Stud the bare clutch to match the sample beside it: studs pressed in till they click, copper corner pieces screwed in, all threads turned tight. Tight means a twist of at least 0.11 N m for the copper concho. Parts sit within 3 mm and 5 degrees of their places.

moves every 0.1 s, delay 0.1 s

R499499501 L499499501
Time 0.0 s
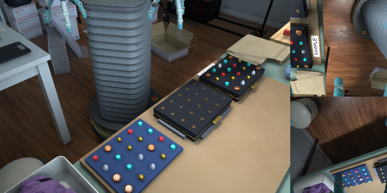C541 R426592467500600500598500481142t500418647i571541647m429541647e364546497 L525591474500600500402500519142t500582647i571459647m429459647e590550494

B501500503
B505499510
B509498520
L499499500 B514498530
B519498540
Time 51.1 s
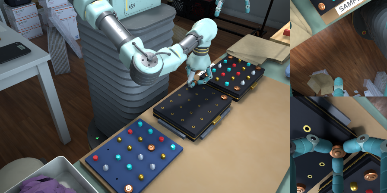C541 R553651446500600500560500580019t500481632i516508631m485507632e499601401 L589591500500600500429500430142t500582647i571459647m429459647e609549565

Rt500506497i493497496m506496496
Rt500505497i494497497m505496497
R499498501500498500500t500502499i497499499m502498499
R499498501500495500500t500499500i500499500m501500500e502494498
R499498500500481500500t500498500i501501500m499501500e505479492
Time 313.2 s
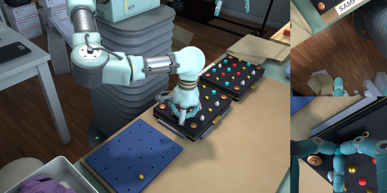C541 R532650392501600499525500597010t500487632i510505632m487508631e463584376 L589591500500600500429500430142t500582647i571459647m429459647e609550565

hold
hold
hold
R499506501t500515490i481489484m518489486
R499497500t500505497i492496495m507496496
R497488496t500499500i501500500m500500501
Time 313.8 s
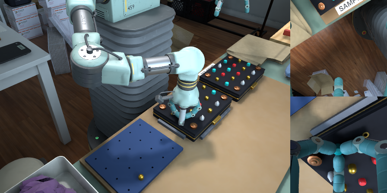C541 R532650392501600500525500597010t500487632i510505632m487508631e463583376 L589591500500600500429500430142t500582647i571459647m429459647e609550564

R493480490t500498500i502501500m498501500
R483478475t500496500i503502500m497502500
R472483462t500494500i507504500m495503500
R464492452t500495500i506504500m497502501
R462496446t500496500m498501501
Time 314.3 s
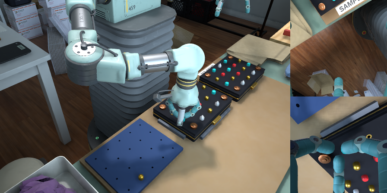C541 R527644385500600500525500597019t500482632i515508633m484510631e455578374 L589591500500600500429500430142t500582647i571459647m429459647e609550565

R461498444m499500501
R461499444
R461499444
R461499445m499500500
R463499448
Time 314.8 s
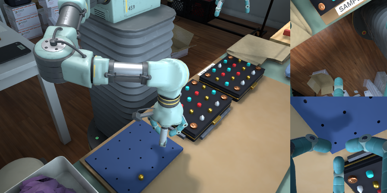C541 R511644363500600500525500597024t500480632i518510633m483510632e440575373 L589591500500600500429500430142t500582647i571459647m429459647e609550565

R466500452
R470504458
R475508464
R480513472
R484515479
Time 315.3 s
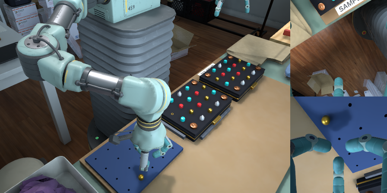C541 R499646346500600501525499597025t500479632i518510633m482510632e434575373 L589591500500600500429500430142t500582647i571459647m429459647e609550565

R489515486
R492512491
R496508496
hold
hold
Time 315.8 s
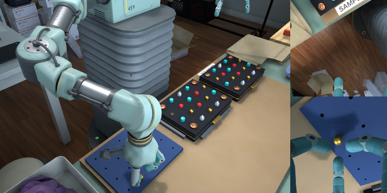C541 R495651341500600500525500597025t500479632i518510633m482510632e434577374 L589591500500600500429500430142t500582647i571459647m429459647e609550565

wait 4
R500498501
hold
hold
R500507501
R500514501
R499518502
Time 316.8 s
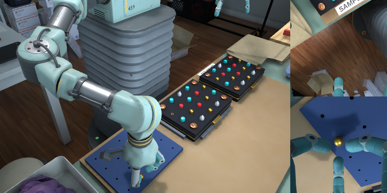C541 R495652341500600500525500597025t500479632i518510633m482510632e434578374 L589591500500600500429500430142t500582647i571459647m429459647e609550565

R499516502
R499512501
R499508501t500504500i496498500m503498500
R499505501t500505500m504498500
R500503501i496498500
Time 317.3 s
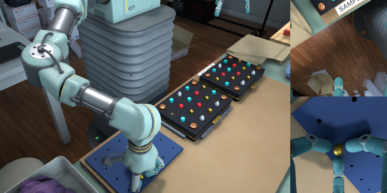C541 R495658341500600500525500597022t500481632i516509633m483510632e435581374 L589591500500600500429500430142t500582647i571459647m429459647e609550565

R500502501t500504500i496498500m504498500
Rt500504500i496498500m504498500
Ri496498500m504498500
Rt500499500i499500500m500499500
Rt500501499i497499498m502498498
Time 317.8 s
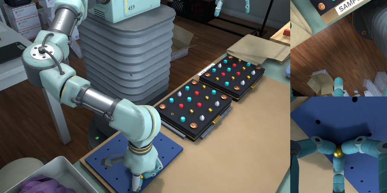C541 R495659341500600500525500597012t500486633i512507633m488507633e435581374 L589591500500600500429500430142t500582647i571459647m429459647e609550565

Rt500503497i495497496m505497496
Rt500505497i493496495m507496495
hold
hold
R499497501i494497497
R499494501
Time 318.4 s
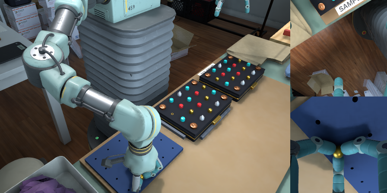C541 R495659341500600500525500597011t500486631i511506632m488507632e435581374 L589591500500600500429500430142t500582647i571459647m429459647e609550565

R499490501
R500484501
R500476502
R501468505
R507462517500504500500
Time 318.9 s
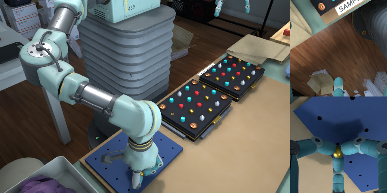C541 R495653341500600500525500597010t500487632i511506632m488507632e434578374 L589591500500600500429500430142t500582647i571459647m429459647e609550565

R513462532500507500500e500480497
R521471548500510500500e505489498
R525483559500511500500e509497499
R528492565500512500500e517503499
R529497567500512500500e522508500
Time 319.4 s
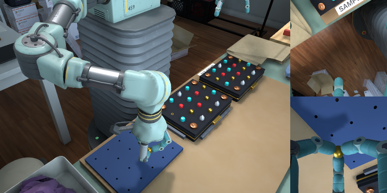C541 R504643358500600500536500593010t500487632i511506632m488507632e435574373 L589591500500600500429500430142t500582647i571459647m429459647e609550565

R529498567501512500500e527509500
R528498566501512500500
R526499563501512500500
R524499559500512500500
R522499552500512500500
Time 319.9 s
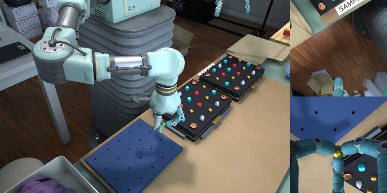C541 R515643383500600500551500586010t500487632i511506632m488507632e446578373 L589591500500600500429500430142t500582647i571459647m429459647e609550565

R519500546500512500500
R516501539501512500500
R513502532501512499500
R509502525501512499500
R507502518500512499500
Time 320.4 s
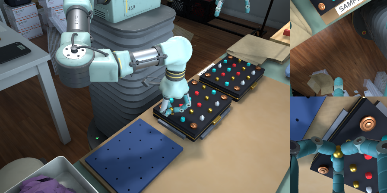C541 R523644398500600500564500577010t500487632i511506632m488507632e456582375 L589591500500600500429500430142t500582647i571459647m429459647e609550565

R504502511500509500500i495496496
hold
hold
R499499501
hold
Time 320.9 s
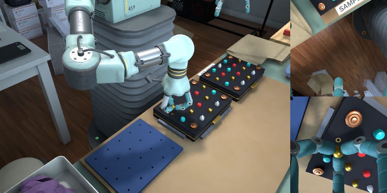C541 R524644400500600500570500571010t500486632i511506632m488507632e458584375 L589591500500600500429500430142t500582647i571459647m429459647e609550565

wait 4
R499499499
hold
hold
hold
R498505500
R498512500
R498516501
R499515501
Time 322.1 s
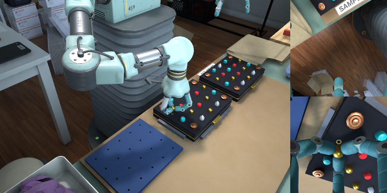C541 R524647400500600500570500571010t500486632i511506632m488507632e457586376 L589591500500600500429500430142t500582647i571459647m429459647e609550565

R499511501
R499508500
hold
hold
hold
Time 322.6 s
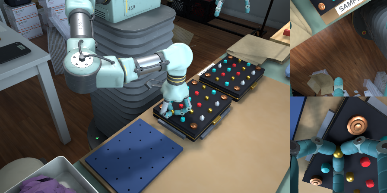C541 R524651400500600500570500571010t500487632i511506632m488507632e457588376 L589591500500600500429500430142t500582647i571459647m429459647e609550565

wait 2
Rt500502499i497498498m503498498
Rt500499500i499500500m500499500
Rt500498500i501501500m499501500
Rt500497500i503501500m498501500
Rm498501500
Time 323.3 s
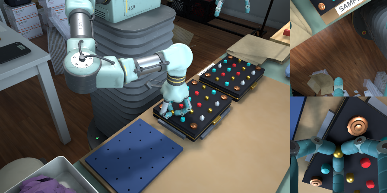C541 R524651400500600500570500571013t500485632i512507632m487508632e457588376 L589591500500600500429500430142t500582647i571459647m429459647e609550565

hold
hold
Rt500499500i501501500
R499497501
R499493501m499501500
R499492501t500504501i496498501m504498501
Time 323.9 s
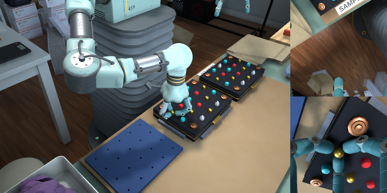C541 R524651400500600500570500571018t500483632i515508632m485508632e457587376 L589591500500600500429500430142t500582647i571459647m429459647e609550565

R499493500
Rt500504500m504498500
Rt500504500i495498500m501500499
Rt500504500i499500499
Rt500499500i498499499m502499499
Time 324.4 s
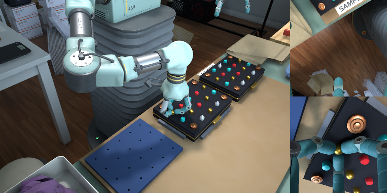C541 R524649400500600500570500571010t500488633i511506634m487507633e457587376 L589591500500600500429500430142t500582647i571459647m429459647e609550565

Rt500502498i495497496m507496497
Ri494496496m507495496
R499501501t500503498
R499503501i494497496
R498508501t500504498i493496496m507497496
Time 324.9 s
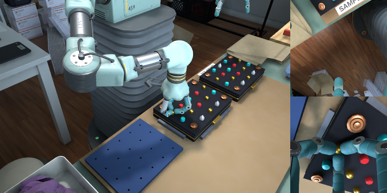C541 R524649400500600500570500571009t500488632i511506633m489506633e457587376 L589591500500600500429500430142t500582647i571459647m429459647e609550565

R497515501t500505497i492496495m508496495
R497517501
R496517501t500506497i491495495m509495495
Ri490495494m510495494
hold
